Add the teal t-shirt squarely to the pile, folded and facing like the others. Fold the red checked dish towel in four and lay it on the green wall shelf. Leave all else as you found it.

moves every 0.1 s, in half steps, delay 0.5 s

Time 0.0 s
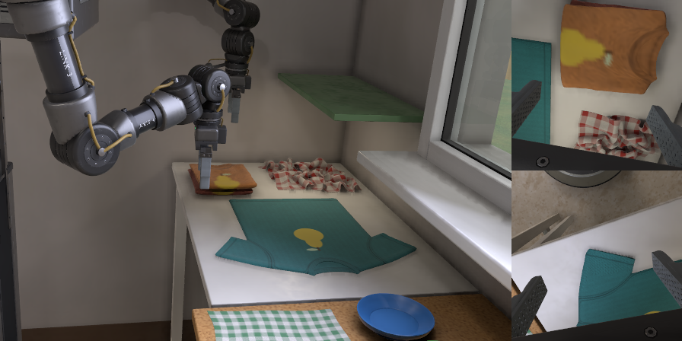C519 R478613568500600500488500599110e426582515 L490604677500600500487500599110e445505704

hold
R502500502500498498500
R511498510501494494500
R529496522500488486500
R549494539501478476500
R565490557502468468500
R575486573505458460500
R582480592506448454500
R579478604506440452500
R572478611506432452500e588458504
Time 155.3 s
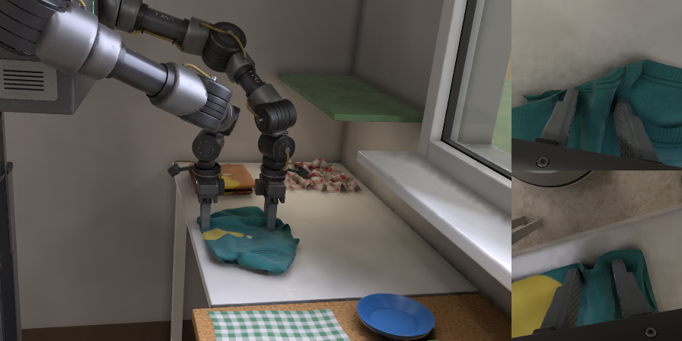C519 R478658603500600501483499599033e477565547 L520658610500600499516499401038e482548638

R500504498500500500494 L500508500502500502492
hold
hold
hold
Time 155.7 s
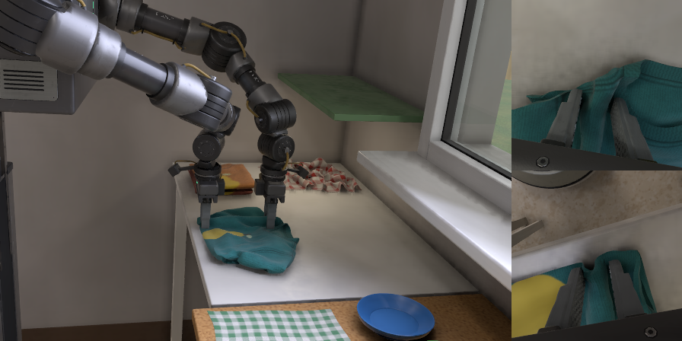C519 R478658603500600501484499599027e477565548 L520658610500600499516499401032e482548639

R502504498498500500494 L500508502500500500493
hold
hold
R500504498
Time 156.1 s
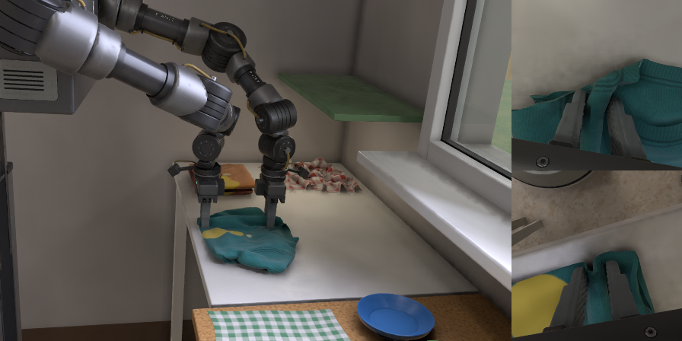C519 R478658603500600501484499599021e477565547 L520658610500600500516500401024e482548638

R500504498500500502494 L498508502500500500492
hold
hold
hold
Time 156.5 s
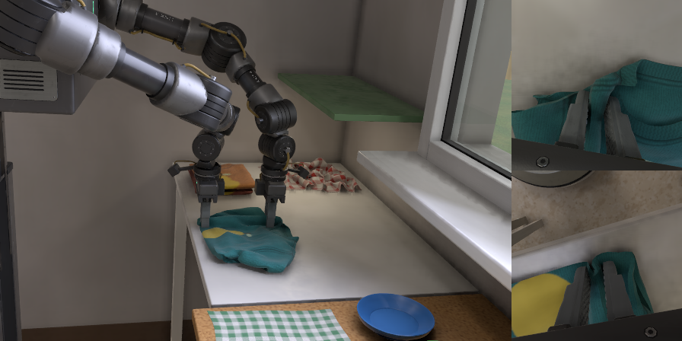C519 R478658603500600501484499599016e477565548 L520658610500600500516500401018e482548638

R500504498498500500495 L500508502500500500495
R502504498498500500495 L500508502500500500495
R500504500500500500500
hold
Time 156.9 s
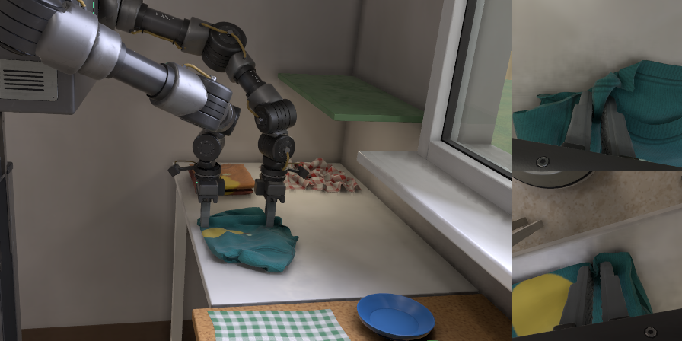C519 R478658603500600501484499599010e477565547 L520658610500600499516499401011e482548639

hold
R500504498500500500490
hold
hold
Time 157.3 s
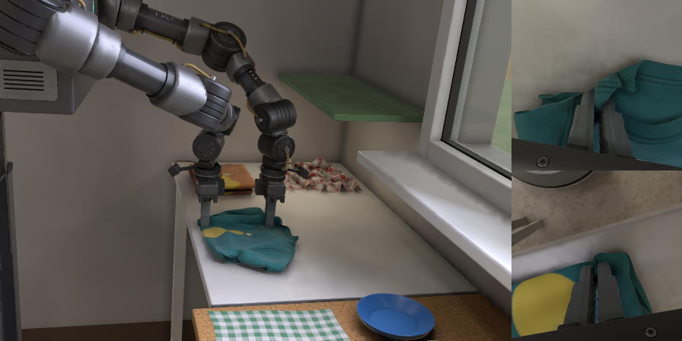C519 R478658603500600501484500599005e477565548 L520658610500600499516499401007e482548639

hold
R503488494498496502500 L500494502502496500500
R504474488498492502500 L500478502500490500500
R504462484500488502500 L502466502500488500500
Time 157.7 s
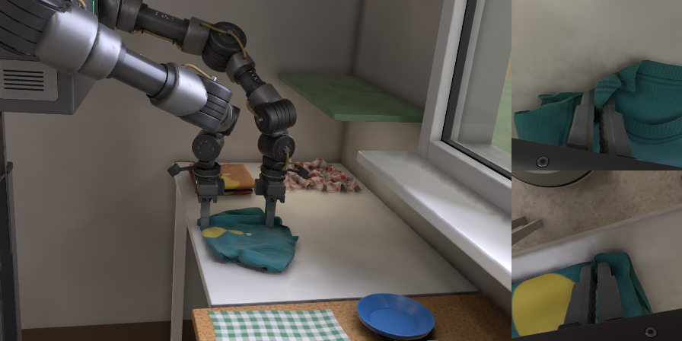C519 R478658603501600501484499599004e477565547 L520658610500600499516499401007e482548639

R504462482500488500500 L502460502500486500500
R505460480500486500500 L498458500500486500500
R505462478498484500500 L498460500500486500500
R507462479498484500500 L500462502500484500500
R507462479498484500500e524462485 L501462504500484500500
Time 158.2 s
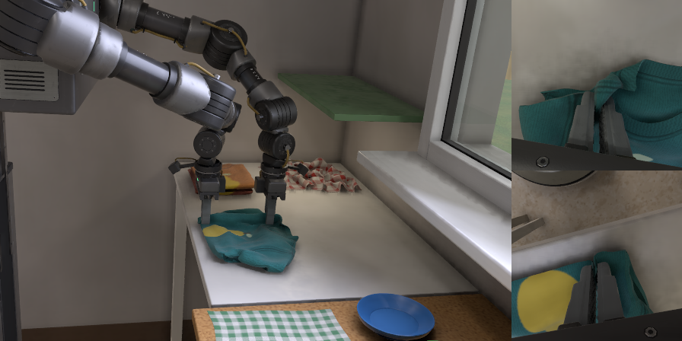C519 R478655602500600500480500598004e479564546 L520655611500600499520499402007e482547640

R509462479500484500500e526452485 L500462502500484502500
R509462477500482500500e526450483 L498462502500482502500
R507462477500482502500e522456487 L498460500500482500500
R509462477498482502500e520454485 L498460500500482500500
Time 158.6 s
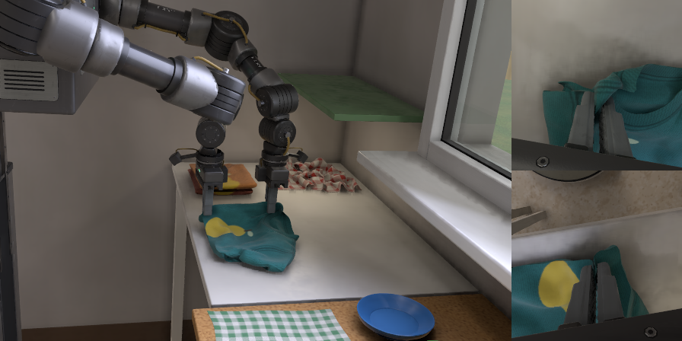C519 R479647598500600500470500596004e483559542 L520647611500600499530499405007e483541644

R509460477498482500500e518456484 L496462501500482500500
R509462477498482500500e519456480 L496462501498482500500
R511462477500482500500e519452480 L496462501500482500500
R511462475500480500500e516448484 L496462499500480500500
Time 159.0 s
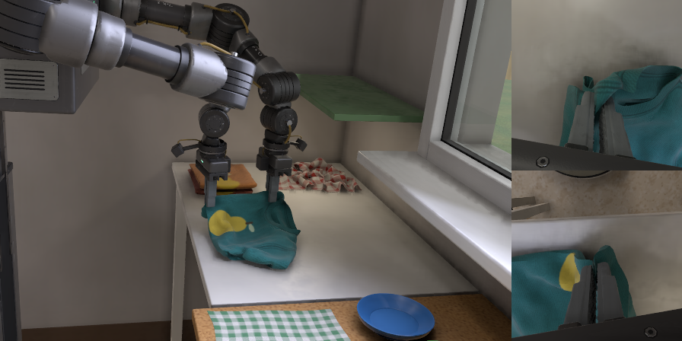C519 R481639593501600500458500591004e490549537 L520639611500600499542499409007e483535648

R511460475498480500500e513452482 L496462499500480500500
R511464477498482500500e511464481 L496466499498482500500
R508478487500488500500e508480487 L496476499500488500500
Re503490494
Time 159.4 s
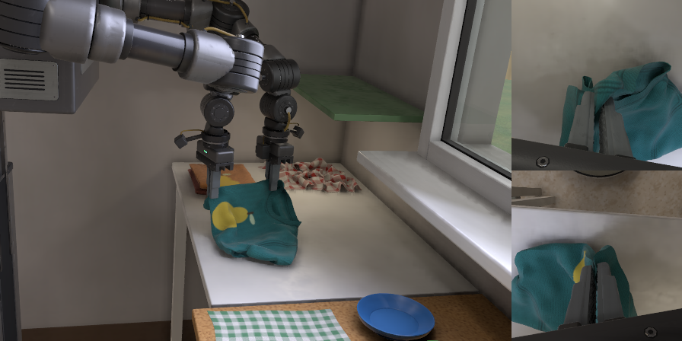C519 R483631589501600500448501585004e493540534 L519631611501600498553498415007e483531651

hold
hold
hold
hold
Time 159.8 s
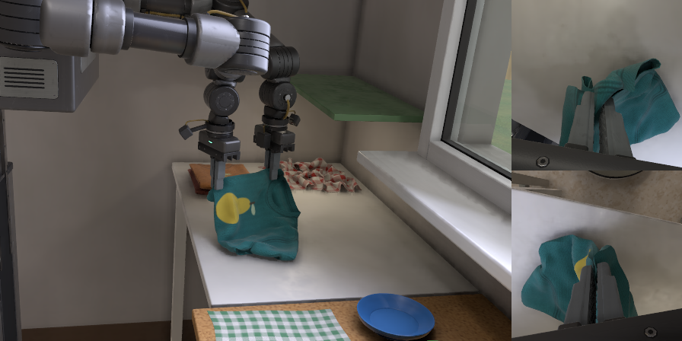C519 R485624584501600499438501578004e496532530 L518624611501600498563498422007e482527654

hold
hold
hold
hold
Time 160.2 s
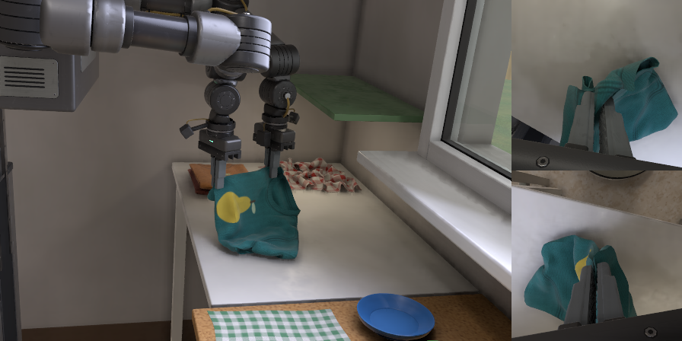C519 R485624584501600499438501578004e496532530 L518624611501600499563498422007e482527653

L500500500
hold
R501494496500496500500 L500494500500496500500
R506480487500488500500 L498480500500490500500
R511466479498482500500e508456487 L494466499500484500500
R513460478498480500500 L492462499500480500500
R513460476498480500500e508444483 L492462499498478500500
R515462478500480500500 L494460499498478500500
R517462478500478500500 L492462497500478500500
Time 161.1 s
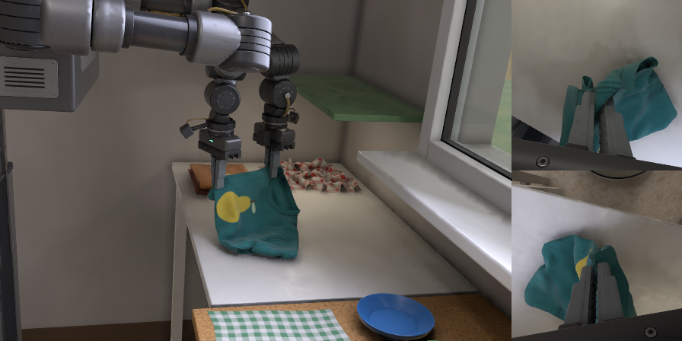C519 R486623583501600499435501576004e496531529 L518623611501600499565498424007e482526654

R515462478500478502500 L491462495500480500500
R515460476498478500500 L490462497500480500500e497466506
R517460476498478500500 L492460497500478500500e495456503
R517462478500478500500e499450478 L490462497500478500500
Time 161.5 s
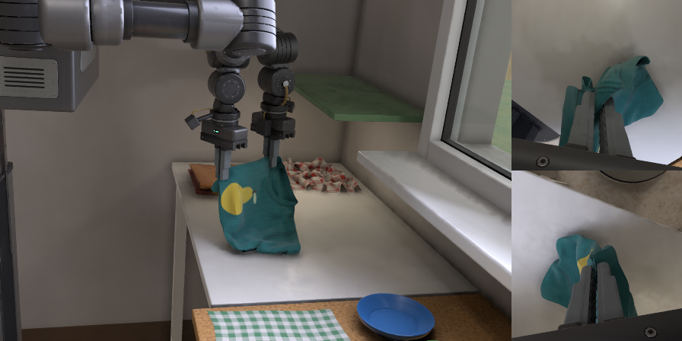C519 R489615579502600499425502567004e498520525 L517615611502600498575497434007e481522656

R517462478500480500500e494440483 L489462494500478500500
R519458480500478498500 L491458493500478500500e496464499
R519462480500478500500 L489462492500478500500e494458499
R519462478500478500500 L489460492500478500500
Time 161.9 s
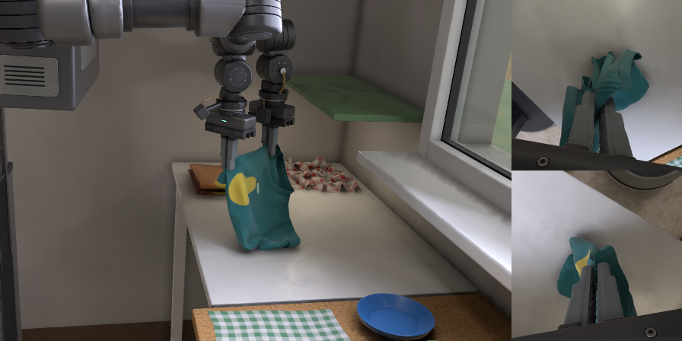C519 R492607574502600499416502555004e499513520 L516607610503600498584497445007e481515658

R519462478498478500500 L489460492500478500500
R519462480498478500500 L489462492500478500500e495466495
R521460483500478498500 L489462492500478500500e493456493
R521462483500478498500 L487462492500478500500e493462493
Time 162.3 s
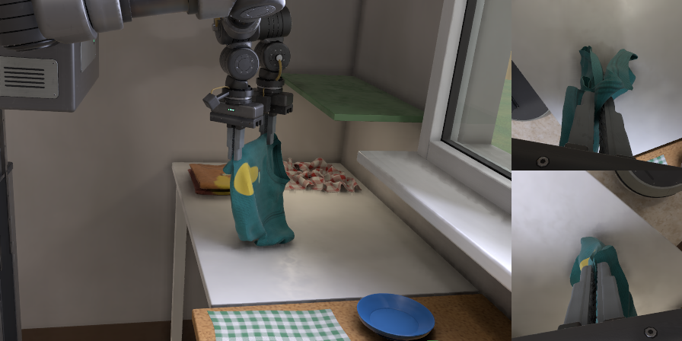C519 R495600571503600499410503543004e498505517 L514601610503600498590496457007e480511658

R521460483500476498500 L487460490500476500500e492470499
R521462483498476500500 L487460488500476500500e492472497
R523460483500476500500 L487462488500476500500e491462493
R522462485500476500500 L487462488500478500500e489458488
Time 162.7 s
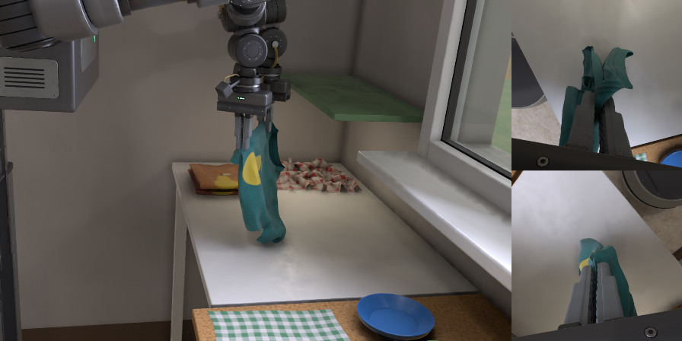C519 R499593567503600499404503529004e497498512 L511593608504600499596496471007e479504658

R522464485500478500500 L488464486500476500500e491464491
R520472485498478498500 L486470486500476500500
R522484485500476498500 L486482484500476500500
R522496487500476498500 L488496484500478500500
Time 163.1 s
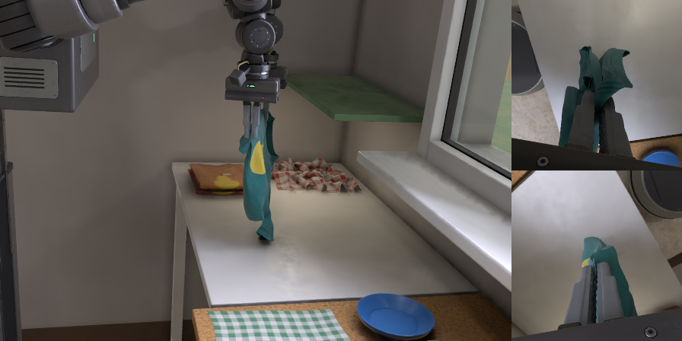C519 R503585563504600499401504514004e496492508 L509585606504600499599495487007e477497657

R524500487500476500500 L488500484500476500500
R524500489500476500500 L488500484500476500500e498484484
R522498489500476498500 L486500482500476500500e497478479
R517498490500480498500 L488498484500480500500
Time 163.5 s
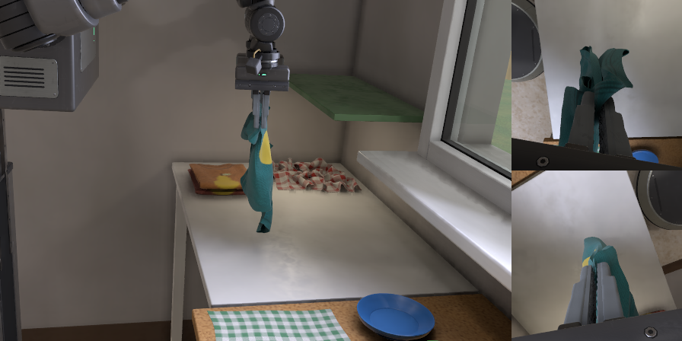C519 R508578560504600500400504496004e494486503 L506579603505600500600495505007e476490654

R509498493500488498500 L491500491500488500500
L498500498
hold
hold
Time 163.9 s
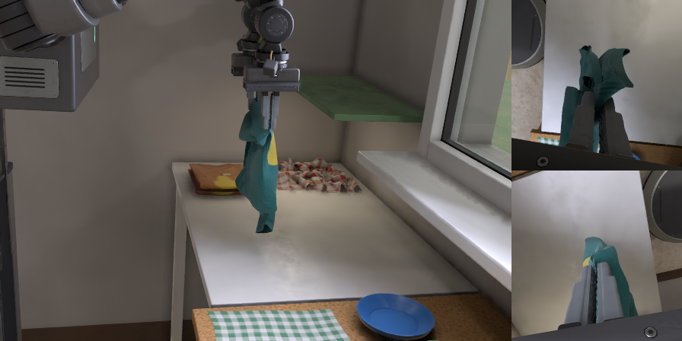C519 R512578558504600501402504482004e494486502 L504579600505600501598495519007e476489652

hold
hold
hold
R500500500
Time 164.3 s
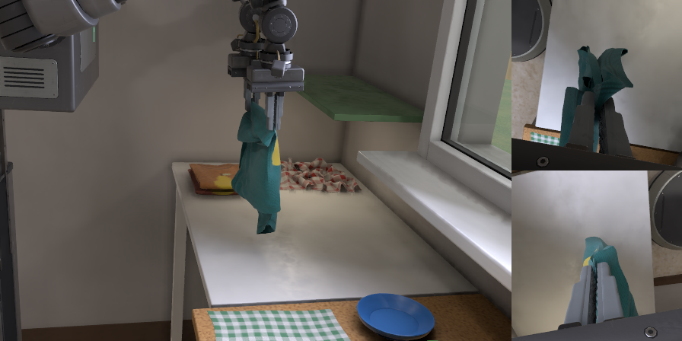C519 R514578557505600501403505475004e494486501 L503579598505600501596495526007e476487650

L500498500
R500490500e500488502 L500490500e500488500
R500474500e500470502 L500474500e500472500
R500456500e498454502 L498456500e500456500
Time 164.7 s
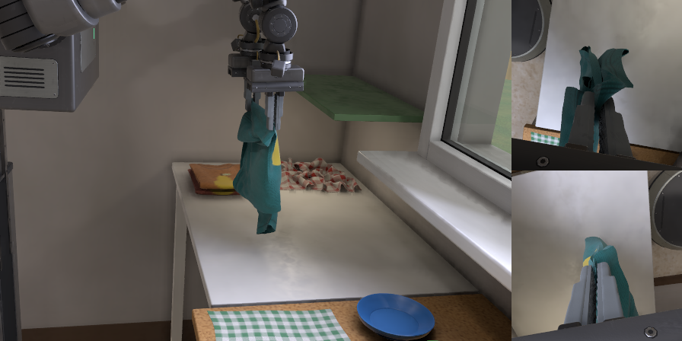C519 R514578557505600501403505475004e494486501 L503579598505600501596495526007e476487650

R498446500e498450500 L498446500e498450502
R498444500e498450500 L498444500e498450502
R498448500e498452500 L500448500e498452502
R500462500e502458502 L500460500e500458500
R500480500e504474503 L500480500e504474501
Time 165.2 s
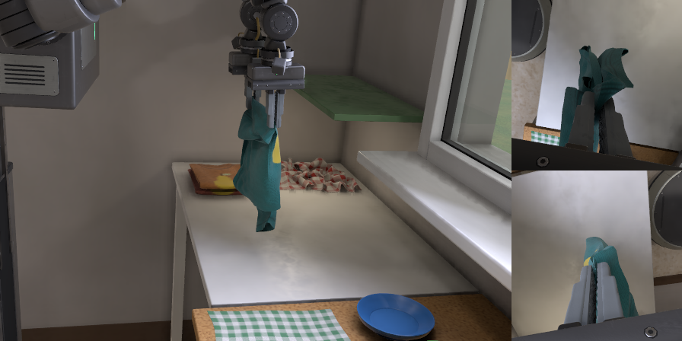C519 R514576557505600501403505475004e494483501 L503576598505600501596495526007e476485650

hold
hold
hold
hold
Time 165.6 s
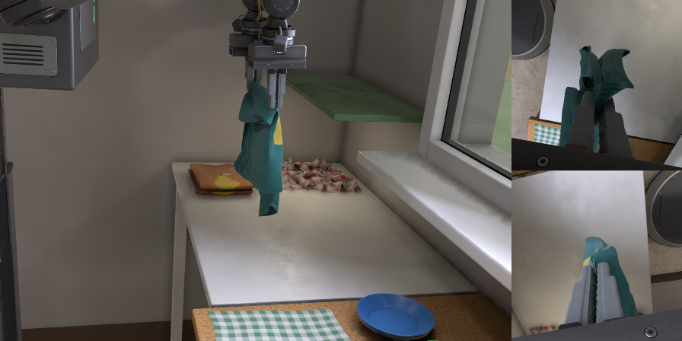C519 R514565557505600501403505475004e494473501 L503566598505600501596495526007e475475650

hold
hold
hold
hold
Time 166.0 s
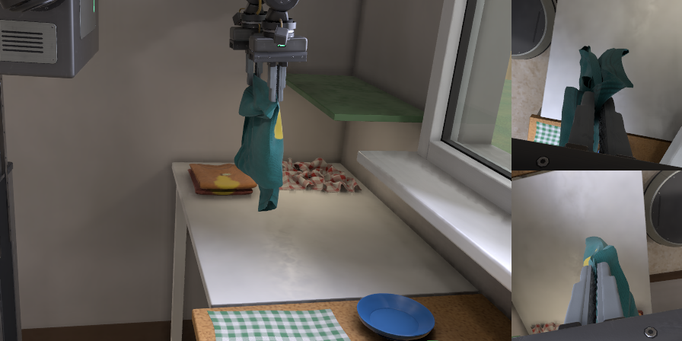C519 R514563557505600501403505475004e494470501 L503563598505600501596495526007e476472650

hold
hold
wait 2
B500500506
B499500517
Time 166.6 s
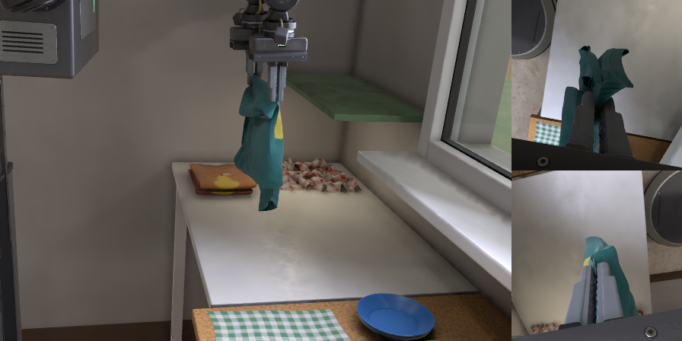C519 R514563557505600501403505475004e494470501 L503563598505600501596495526007e476472650

B497500531
L497498506 B496500543
R497498506498498500500 L495498507 B496500554
R497498506 B495500564
L499500504 B494500570
B494500575
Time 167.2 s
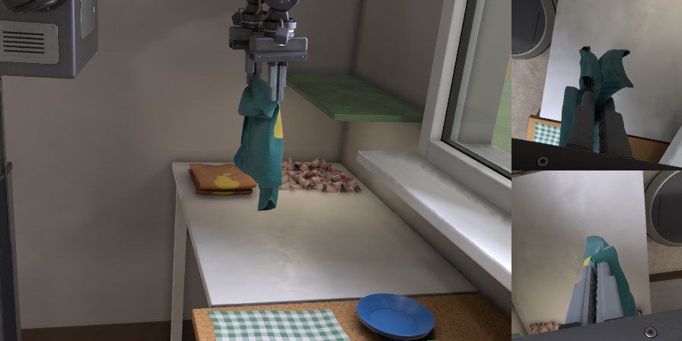C519 R514563560505600502404505472004e496470506 L502563601505600501596495529007e471472654

R498498500 L498498500 B494500577
L498498500500498500500 B494500577
B494500575
B494500571
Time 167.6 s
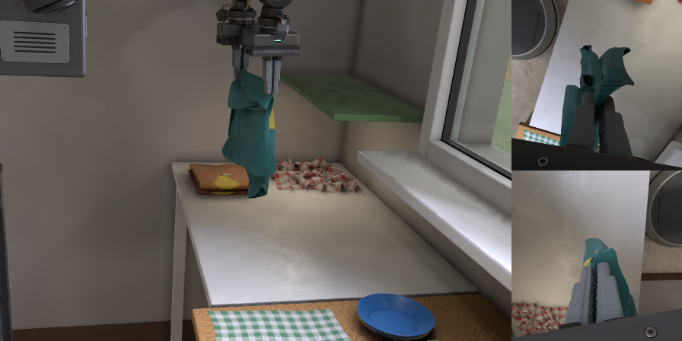C519 R510563583504600502411505455004e502470528 L491563621505600502589495544007e451472669

B494500564
B495500554
B497500543
R503500496 L503500494 B498500530
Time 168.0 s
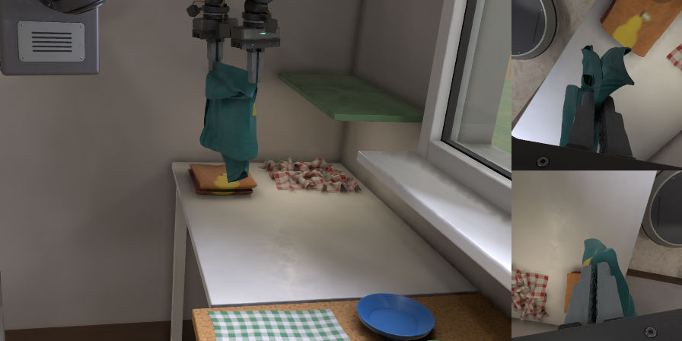C519 R501563607504600503421505439004e504470548 L474563641504600503579495561007e430472679

L505500497 B499500516
R505502495 L506500497
R505500495
hold
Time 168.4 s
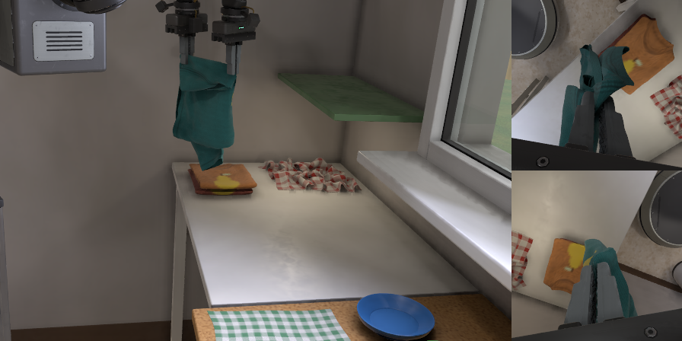C519 R487563629504600503434505425004e502470571 L455563657504600504565495575007e404472685

hold
R498498502500500500500
R498500502
L498500500
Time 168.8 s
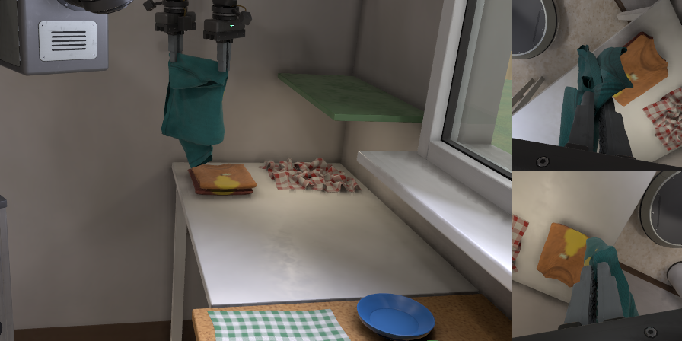C519 R483563635503600504439505421004e500470578 L449563661504600504561495579007e396472686

hold
hold
hold
hold
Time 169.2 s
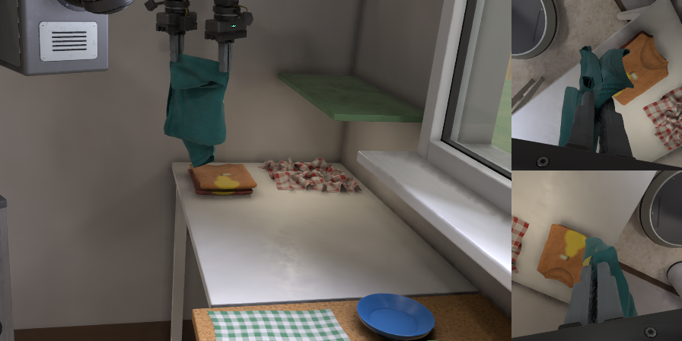C519 R483563634503600504438505421004e501470578 L449563661503600504561495579007e397472686

hold
hold
hold
hold
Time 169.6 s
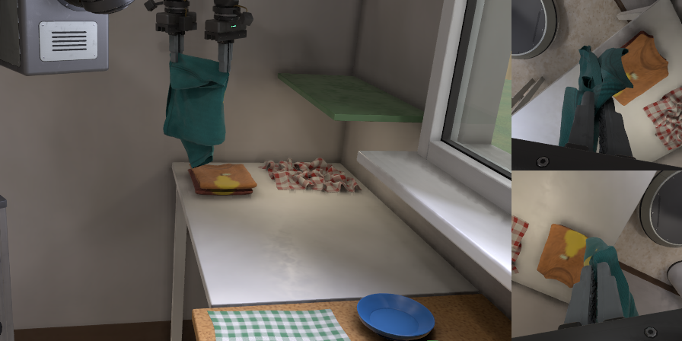C519 R484563634503600504438505421004e501470578 L449563661503600504561495579007e397472686

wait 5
Le499480490
Le501464480
Le502456472
Le501468480
hold
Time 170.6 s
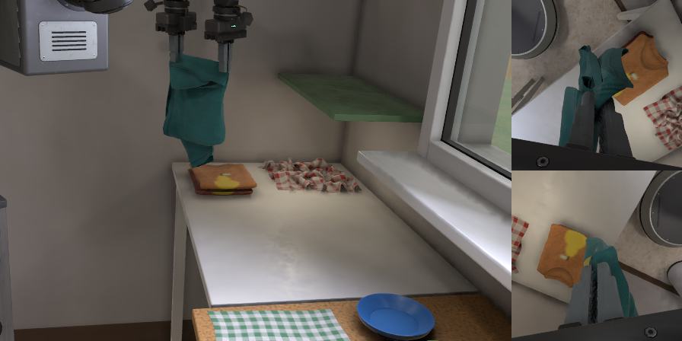C519 R483563634503600504438505421004e501470578 L449563661503600504561495579007e397472686

hold
hold
hold
hold
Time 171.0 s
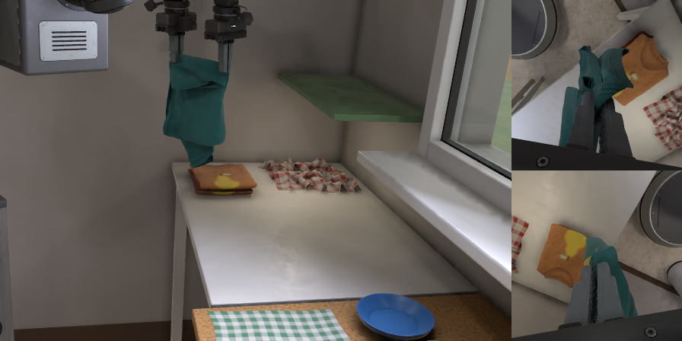C519 R483563634503600504438505421004e501470578 L449563661503600504561495579007e397465682

hold
hold
hold
hold
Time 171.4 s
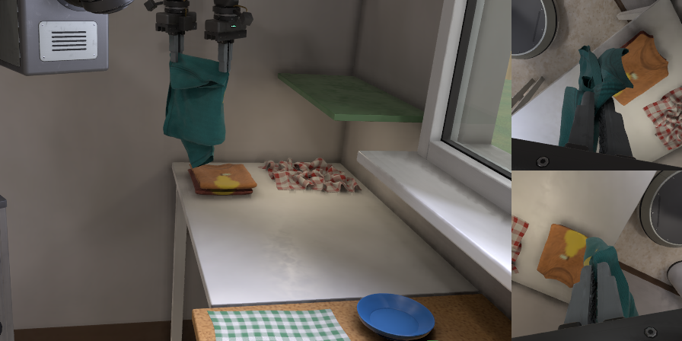C519 R483563635503600504438505421004e501470578 L449563661503600504561495579007e397464681

R498500502500500500500 L500500502500502500500
R490502503500508502500 L498502514498510502500
R479504505498516502500 L498504528497518504500
R472506512498522502500 L497506540498522502500
R467506518498524500500 L494506544500524500500
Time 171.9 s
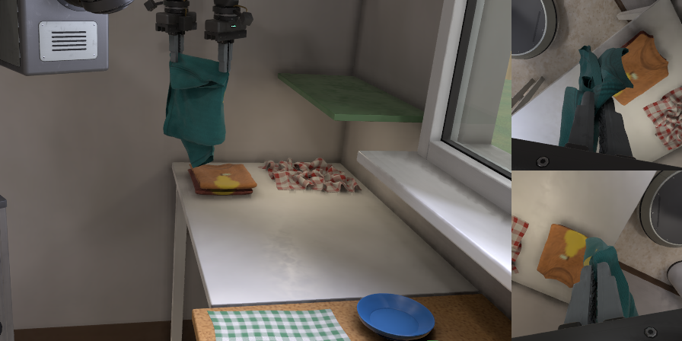C519 R483563634503600504438505421004e501470578 L449563661503600504561495579007e397464681

R463508521500524500500 L490506547500524500500
R460508525500524500500 L489508549500524500500
R460508527500524500500 L489508549500524500500
R460508529500524500500 L491508551500524498500
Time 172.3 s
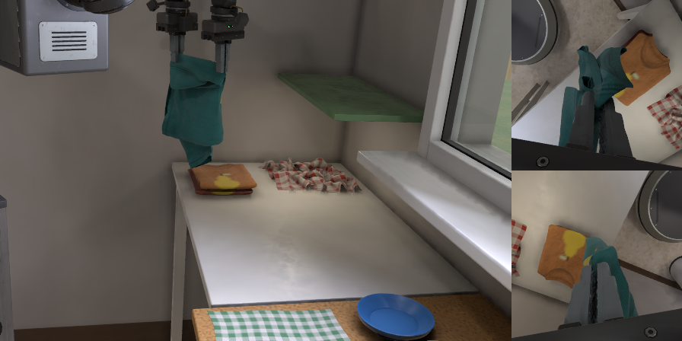C519 R480564636502600503431504428004e499471580 L449564665502600502569497572007e396465683

R459510531500526500500 L489508551500524498500e479516523
R458510531502526500500 L489508551500524500500e479518523
R458508531502524500500 L491508549502524500500e483522522
R460508529500524500500 L492508545502526500500e485524520
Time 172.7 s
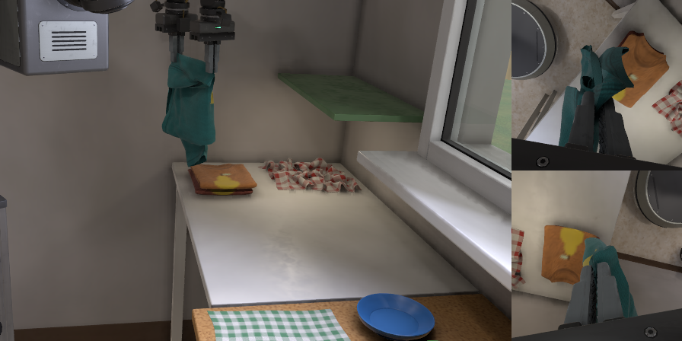C519 R473565641503600502420503440004e495474587 L447566675502600502580497559007e392466687

R462508527500526500500 L494508542500526500500
R462508525500526500500 L497506538500526500500
R463506521500526500500 L499506534500524500500e495512509
R470508516500524500500 L502508527500522500500e496520512
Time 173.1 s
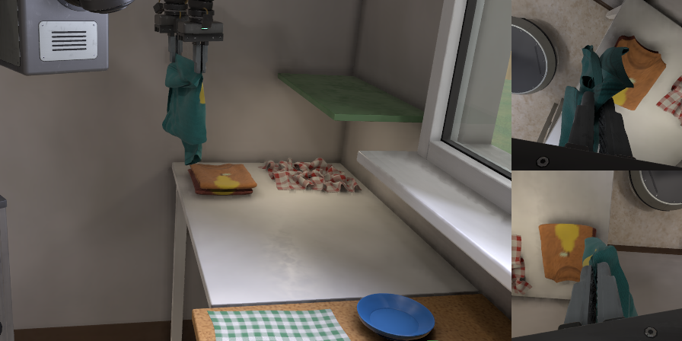C519 R465567646503600502412503453004e490476592 L445567684503600501588497547007e388469690

R481522509 L504524517500516500500e501526510
R493540505502506500500 L503540506e507530507
R504548501 L504548501
R510546501 L508546501502500498500
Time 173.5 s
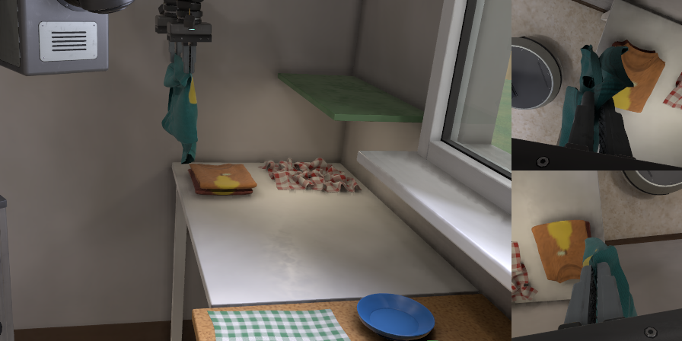C519 R458569651503600501405503469004e483479598 L444569692503600501595497531007e386472693

R520540503500500498500 L520540503503500496500
R529536506501500494500e497516506 L530536504501500494500
R537532507501500492500 L537532507501500492500
R541528508503500492500 L539528509503500492500
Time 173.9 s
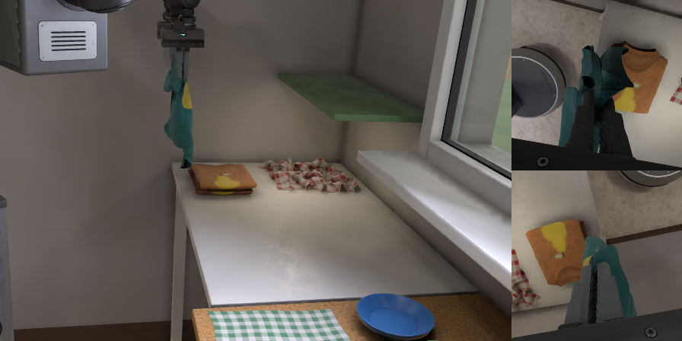C519 R454574653503600501403503478004e480483602 L445574695503600500598497522007e386477695

R541524508503500490500 L543522510503500492500
R543520508503502490500 L543518508503500490500
R545516508501500490500 L545516508502500488500
R547514510502500488500 L545516510504500488500
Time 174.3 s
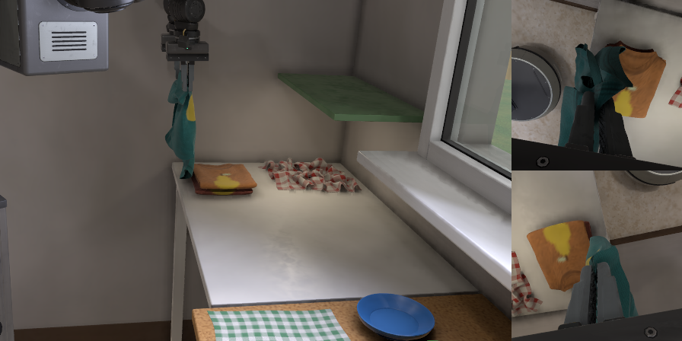C519 R459582654506600501403506478004e481489603 L449583696506600501597494522007e390483695

R545514510504500488500 L547516510504500488500
R547516510504502488500 L547516508504500488500
R549516509504500488500 L547514508502500488500
R547516508504500486500 L547516508504500486500
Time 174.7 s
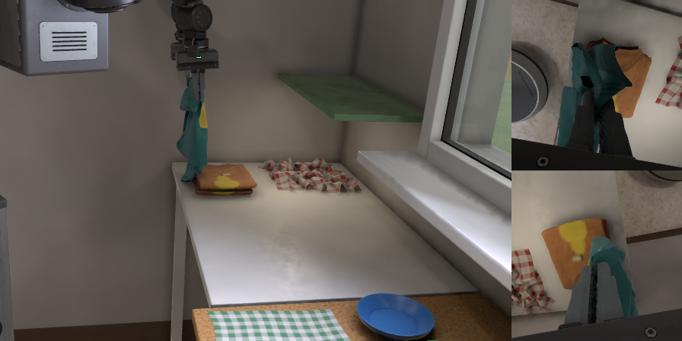C519 R469588656512599503403512478004e481492603 L459588698512599503597487522007e395490694

R545516510504500486500 L545518510504500486500
R543518510504500488500 L543518510504500488500
R543520510504500488500 L545520510502500488500
R543522508504500486500e499528504 L545522508504502486500
